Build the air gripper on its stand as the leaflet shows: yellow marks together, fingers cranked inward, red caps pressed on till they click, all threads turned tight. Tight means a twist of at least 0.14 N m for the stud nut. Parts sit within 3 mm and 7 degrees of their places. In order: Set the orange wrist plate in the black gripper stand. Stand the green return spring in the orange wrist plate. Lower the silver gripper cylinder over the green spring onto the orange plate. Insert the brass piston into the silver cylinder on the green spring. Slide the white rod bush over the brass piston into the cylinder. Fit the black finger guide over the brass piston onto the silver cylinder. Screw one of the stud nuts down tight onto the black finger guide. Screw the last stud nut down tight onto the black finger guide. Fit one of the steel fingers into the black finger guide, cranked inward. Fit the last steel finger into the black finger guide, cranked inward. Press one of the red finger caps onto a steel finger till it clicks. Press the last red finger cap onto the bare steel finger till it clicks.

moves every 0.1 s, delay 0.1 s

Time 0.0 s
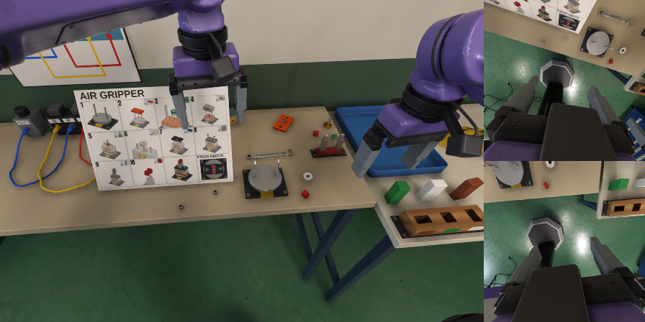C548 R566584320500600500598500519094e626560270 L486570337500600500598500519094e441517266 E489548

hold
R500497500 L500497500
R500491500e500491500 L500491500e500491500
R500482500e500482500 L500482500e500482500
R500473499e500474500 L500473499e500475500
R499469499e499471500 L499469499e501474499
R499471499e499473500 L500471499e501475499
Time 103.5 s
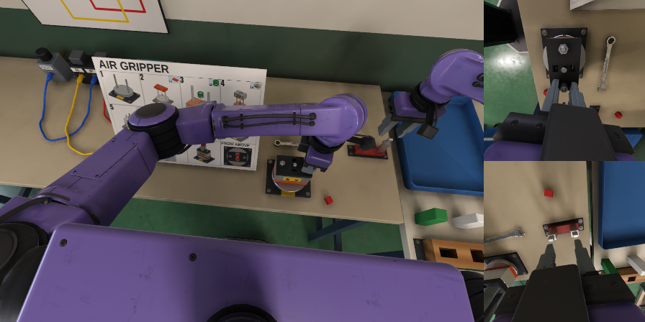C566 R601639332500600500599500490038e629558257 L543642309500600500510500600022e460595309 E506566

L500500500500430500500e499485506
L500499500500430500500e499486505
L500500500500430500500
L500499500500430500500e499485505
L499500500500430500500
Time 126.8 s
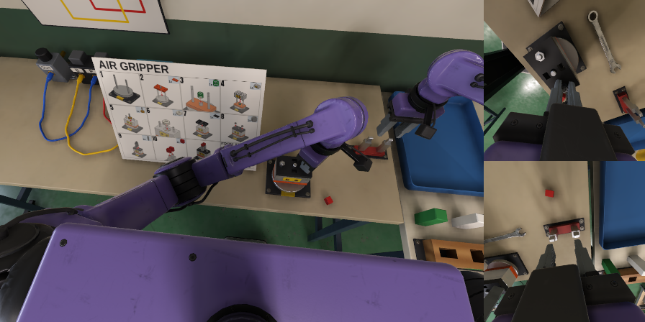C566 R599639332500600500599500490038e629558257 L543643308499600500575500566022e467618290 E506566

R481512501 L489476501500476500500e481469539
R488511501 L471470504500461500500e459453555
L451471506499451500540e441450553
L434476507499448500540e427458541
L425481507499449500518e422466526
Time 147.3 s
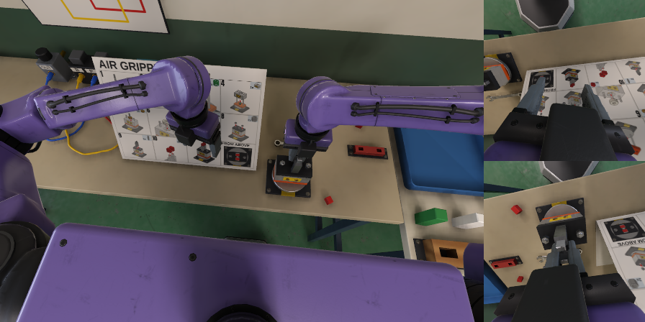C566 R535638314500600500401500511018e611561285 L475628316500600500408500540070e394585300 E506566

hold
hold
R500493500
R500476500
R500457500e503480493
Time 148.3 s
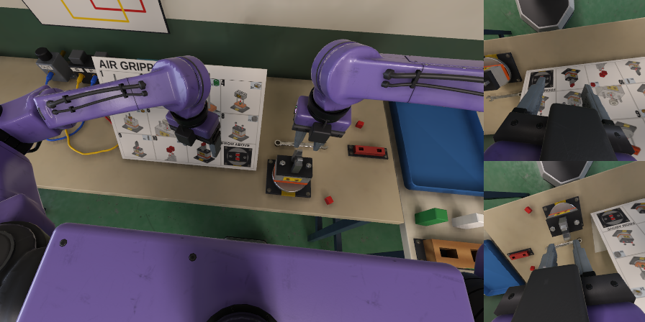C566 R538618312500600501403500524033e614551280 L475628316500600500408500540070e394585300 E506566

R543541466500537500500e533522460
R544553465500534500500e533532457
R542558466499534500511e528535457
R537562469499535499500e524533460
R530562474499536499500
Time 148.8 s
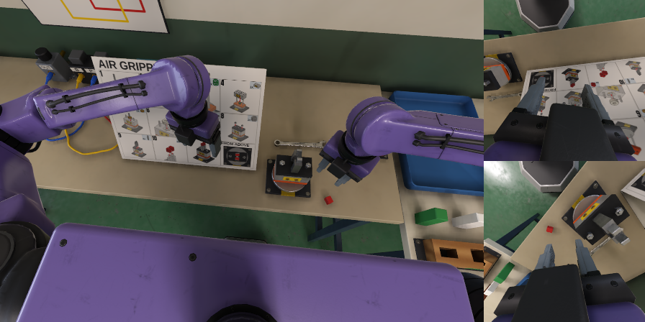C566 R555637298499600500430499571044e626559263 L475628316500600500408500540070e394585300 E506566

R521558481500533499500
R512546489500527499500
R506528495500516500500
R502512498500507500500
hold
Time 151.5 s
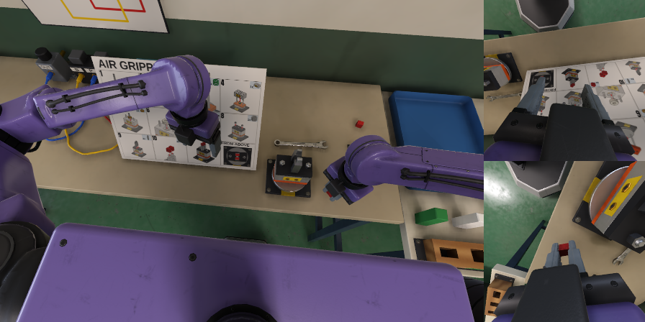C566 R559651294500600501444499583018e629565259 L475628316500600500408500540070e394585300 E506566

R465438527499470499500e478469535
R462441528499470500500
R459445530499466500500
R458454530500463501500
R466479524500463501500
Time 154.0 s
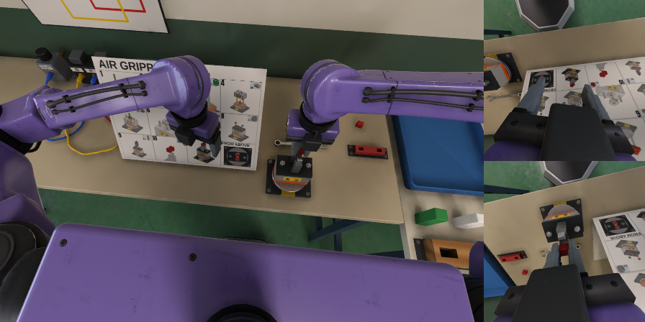C566 R535628313501600500401500511018e611555283 L475628316500600500408500540070e394585300 E506566

hold
hold
R500502500
R500505500
R500507500
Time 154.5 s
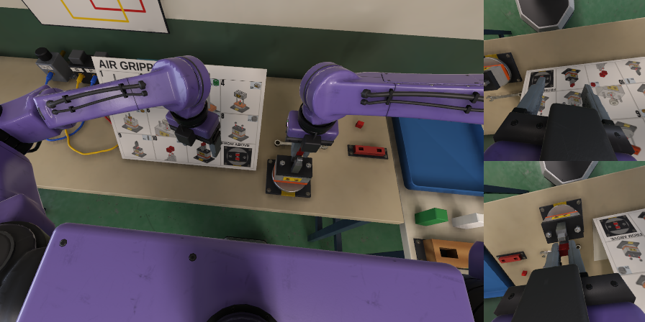C566 R535629313500600500401500511018e611555283 L475628316500600500408500540070e394585300 E506566

R500508500
hold
hold
R500504500
R500502500
R500501500
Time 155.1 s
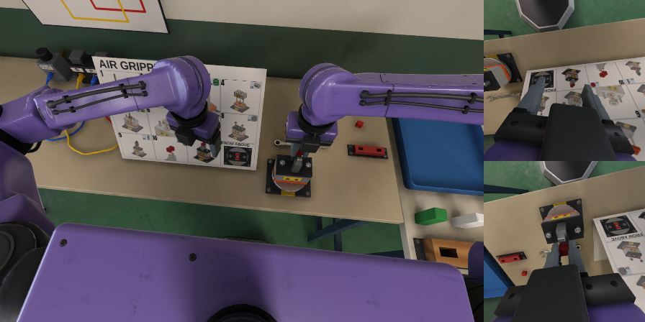C566 R535629313501600501401500511018e611555284 L475628316500600500408500540070e394585300 E506566

hold
hold
R500500500
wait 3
R500500500500500500514
hold
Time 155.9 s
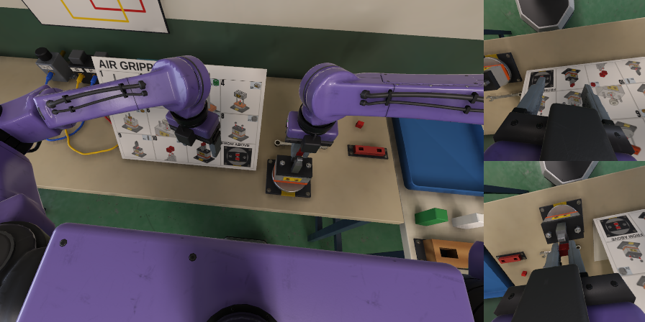C566 R535629313500600500401500511018e611555283 L475628316500600500408500540070e394585300 E506566

R500499500
R500485500
R501468501500501501500
R512463508500504501500
R527471518500507500500
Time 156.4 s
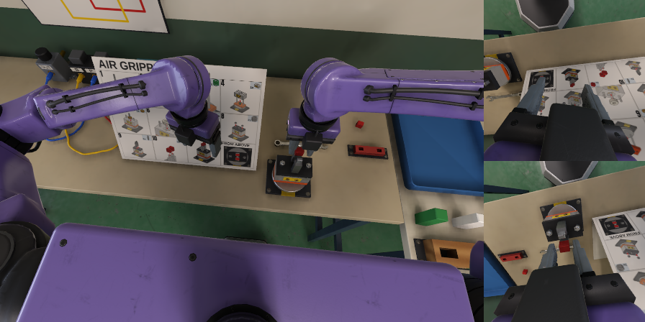C566 R535625313500600500401500512032e611553282 L475628316500600500408500540070e394585300 E506566

R544493530500508500500e519506480
R554514538500508500512e520519482
R559530541499508500500e518524485
R561536542500508500500e514524488
R560537541500508499500e510523492
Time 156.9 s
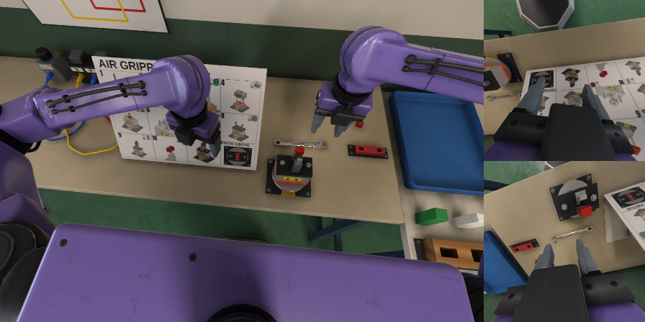C566 R552622325499600500402499522044e618555275 L475628316500600500408500540070e394585300 E506566

R560538541501508499500
R560538541501508499500
R561539541501508500500
R560540541501507500500
R558542540501507499500
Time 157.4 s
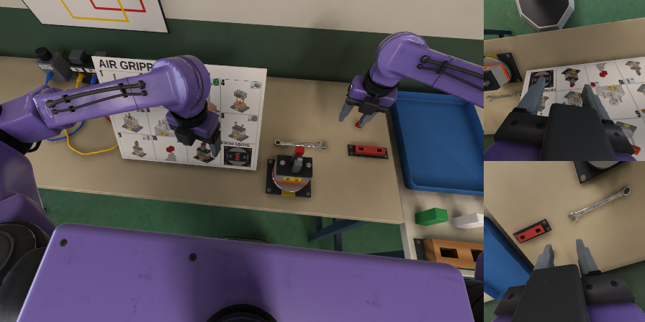C566 R578639343499600499406500534044e621563273 L475628316500600500408500540070e394585300 E506566

R547542534501507499500e488523515
R535541525501507499500
R520530515501505499500
hold
R502505502
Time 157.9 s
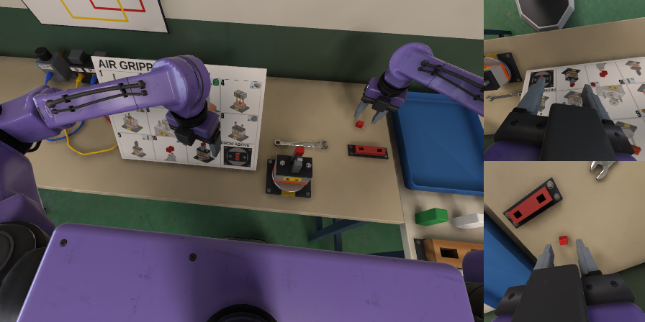C566 R597656355500600499410500543044e616572279 L475628316500600500408500540070e394585300 E506566

hold
hold
hold
R500512501500501500500
R500523500
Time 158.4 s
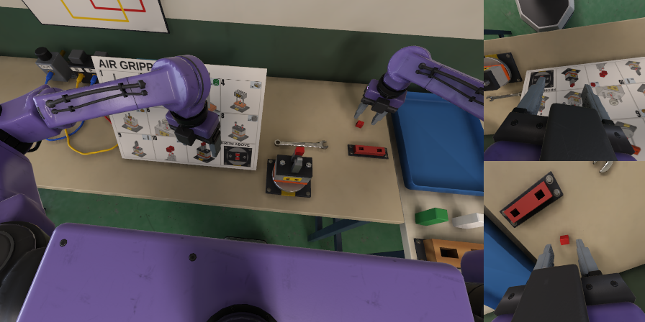C566 R598657356500600500410500544044e616572280 L475628316500600500408500540070e394585300 E506566

R500529500
R500525500
R500516500
hold
R500502500501501500500
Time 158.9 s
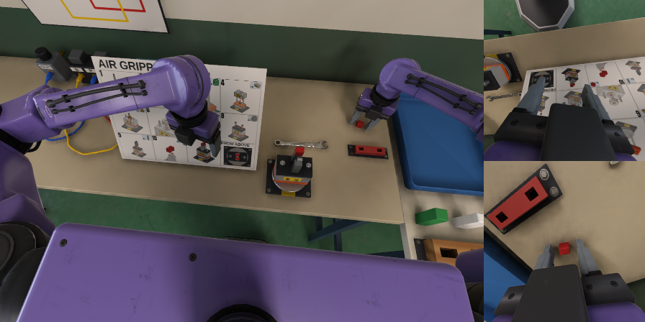C566 R598666356500600499410500544044e614576282 L475628316500600500408500540070e394585300 E506566

R500500500501501500460
R500500500500500500460
R500499500500500500460
R500499500500500500482
hold
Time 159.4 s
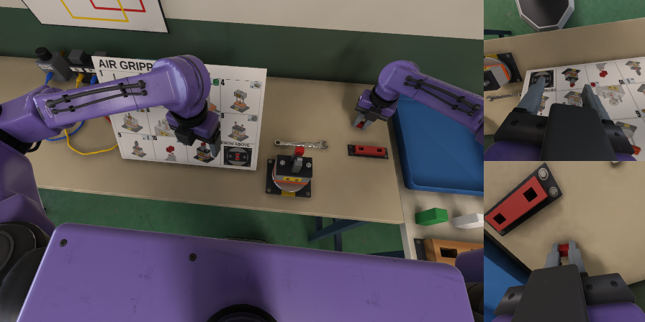C566 R598667356500600500411500545018e614576282 L475628316500600500408500540070e394585300 E506566

hold
R493483494500497500500
R484466488500495500500e513484487
R470453477500493500500e518478481
R459450467499493500500e517478481
R451452461499493501500
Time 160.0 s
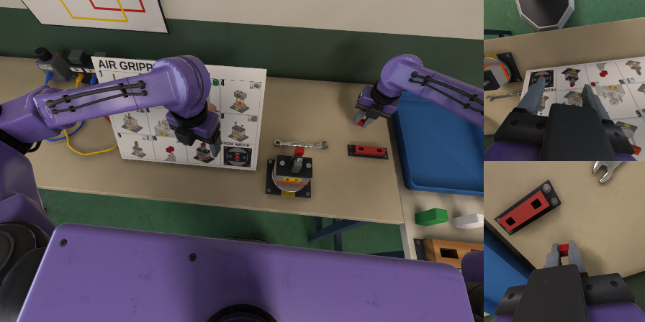C566 R593658352500600501409500541018e617572278 L475628316500600500408500540070e394585300 E506566

R447455458499493501500
R446457457499493500500
R446458456499493500500
R445458456499493500500
R445458456498492500500e497482502
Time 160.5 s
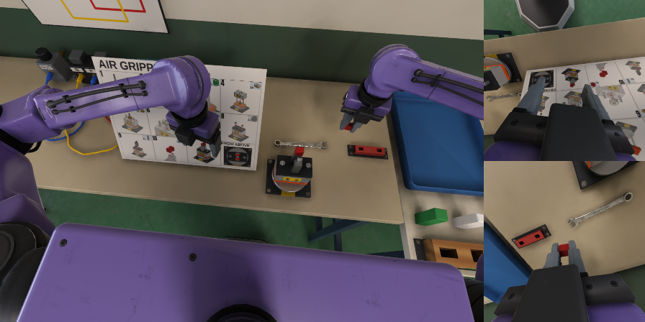C566 R571639336500600501405500531018e622563271 L475628316500600500408500540070e394585300 E506566

R445457456498492500500
R445458456499492500500
R444463455499492500500
R444472455499492500500
R455493463499491500500
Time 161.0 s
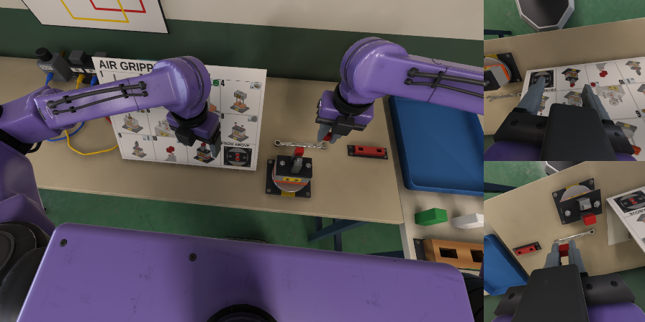C566 R548621317500600501402500520018e619553274 L475628316500600500408500540070e394585300 E506566

R469513474499492500500
R483518486499494501500
R493512494
hold
R500501499
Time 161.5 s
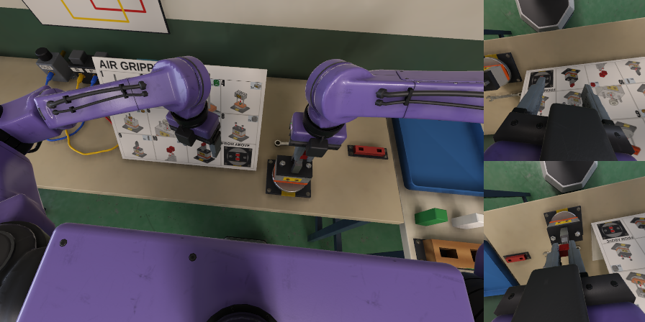C566 R535622307500600500401500511018e613551280 L475628316500600500408500540070e394585300 E506566

hold
hold
R500501501500501500500
R500503501e498505502
R500506501500502500500
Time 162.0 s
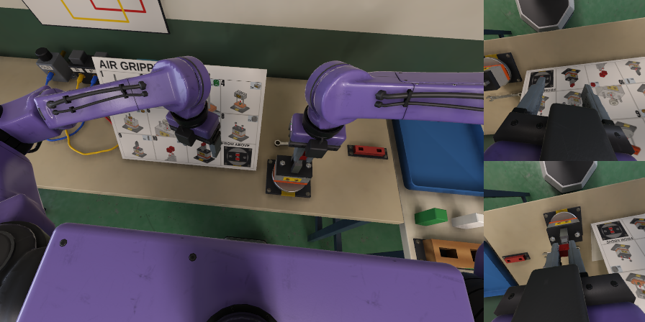C566 R535623307499600500401499511018e613551280 L475628316500600500408500540070e394585300 E506566

R499507500500502500500
R499507501
R500506500
R500506500
R500506500
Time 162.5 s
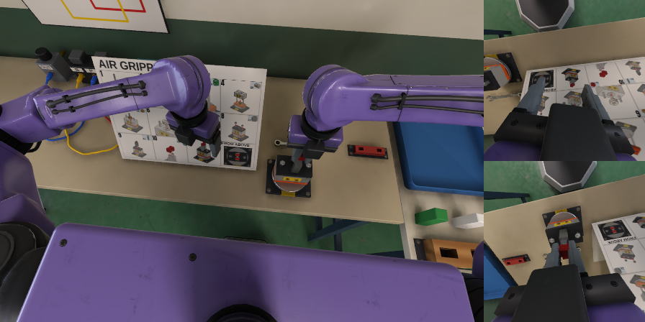C566 R534625307500600500401500513018e613553281 L475628316500600500408500540070e394585300 E506566

R500506500
R500506500
R500506500
R500506500
hold
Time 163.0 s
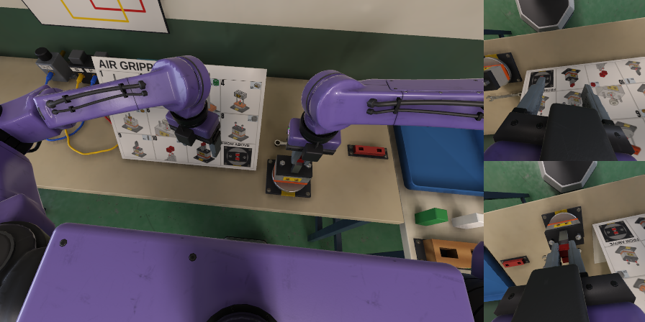C566 R534628307499600500401500513018e612554282 L475628316500600500408500540070e394585300 E506566

hold
hold
R500502499
R500505499
R500506499
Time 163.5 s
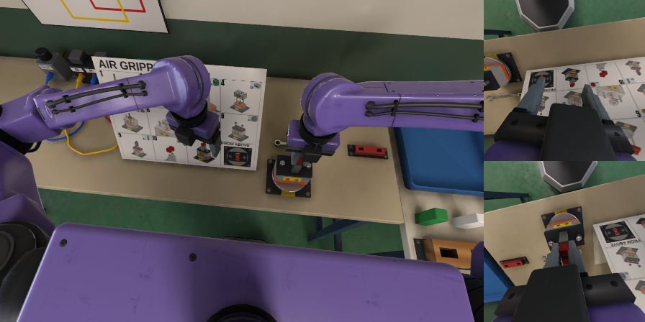C566 R534629307500600500401500513018e612554282 L475628316500600500408500540070e394585300 E506566

R500507500500501499500
hold
hold
R500503501
R500501500
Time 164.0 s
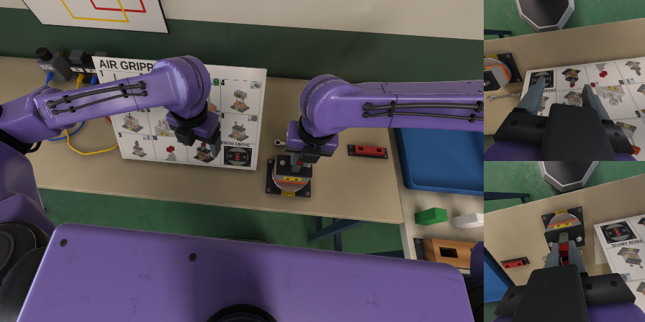C566 R534630307500600500401500513018e612554283 L475628316500600500408500540070e394585300 E506566

R500500500
hold
hold
hold
R500500501500500500514
hold
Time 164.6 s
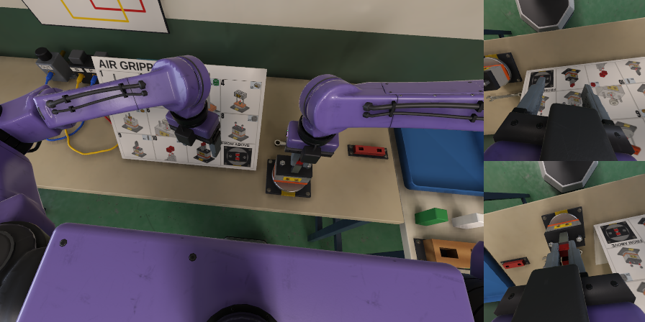C566 R534629307500600500401500514018e612554282 L475628316500600500408500540070e394585300 E506566

hold
hold
R500491499
R500477499e503492495
R510465498
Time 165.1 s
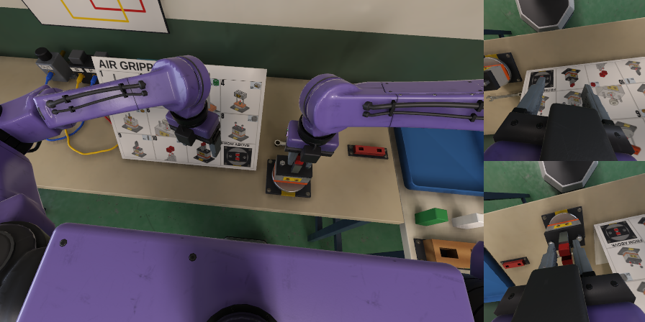C566 R534629307500600500401500514032e612554282 L475628316500600500408500540070e394585300 E506566

R527462496
R544467493
R556475490
R563482489500500500540
R565485489500500500540
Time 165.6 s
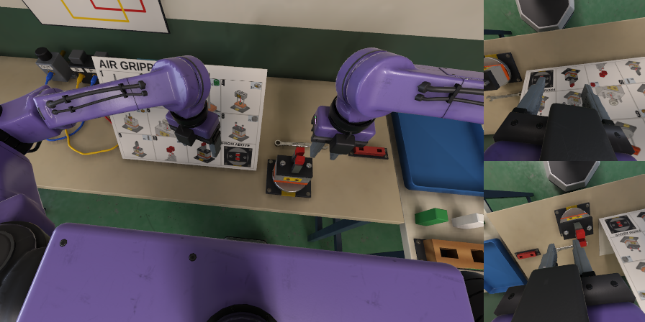C566 R547615305500600500401500514032e622550268 L475628316500600500408500540070e394585300 E506566

R559486490499500500540
R549487491499499499523
R534489494
R519494497
hold
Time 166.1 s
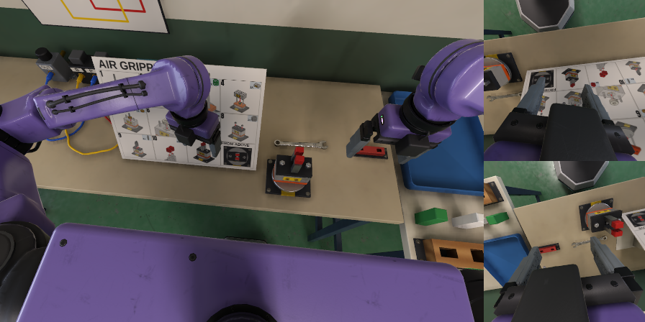C566 R570609301499600501401499513094e632559245 L475628316500600500408500540070e394585300 E506566

hold
hold
hold
hold
hold
